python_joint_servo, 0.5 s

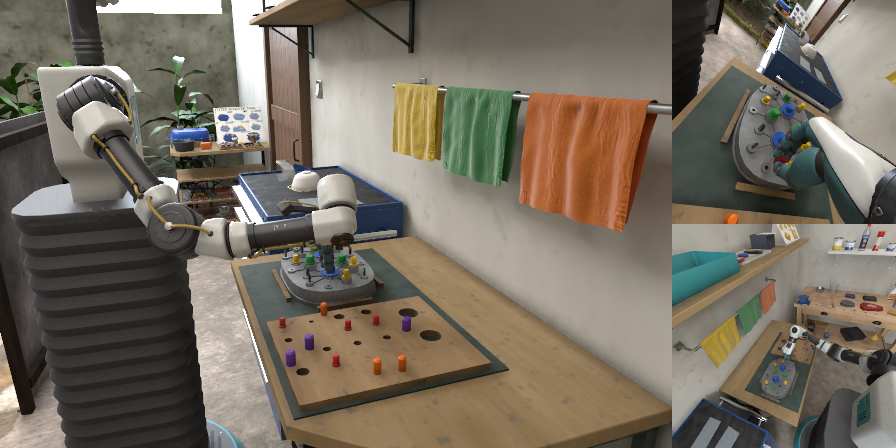R joints 29 35 65 -108 98 92, 472 -300 105, 1 7 -100, 18 98 7, 3, tips 16 38 124, 24 55 125, 6 57 125, -10 41 57, -21 40 52. Torso joints 448. Base. Camera 234 -1315 535, 24 92 -31, 97 -25 -2
arm.servo_j([0.507, 0.614, 1.131, -1.889, 1.716, 1.610])
arm.gripper.move(0.003)
arm.move_thumb(0.016, 0.038, 0.124)
arm.move_index(0.024, 0.055, 0.125)
arm.move_middle(0.006, 0.057, 0.125)
arm.move_ring(-0.010, 0.041, 0.057)
arm.move_little(-0.021, 0.040, 0.052)
torso.move(0.448)
base.move(0.000, 0.000, 0.000)

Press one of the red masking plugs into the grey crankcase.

arm.servo_j([0.508, 0.605, 1.118, -1.898, 1.709, 1.602])
arm.gripper.move(0.000)
arm.move_thumb(0.016, 0.048, 0.121)
arm.move_index(0.023, 0.051, 0.124)
arm.move_middle(0.006, 0.053, 0.123)
arm.move_ring(-0.010, 0.042, 0.056)
arm.move_little(-0.021, 0.042, 0.051)
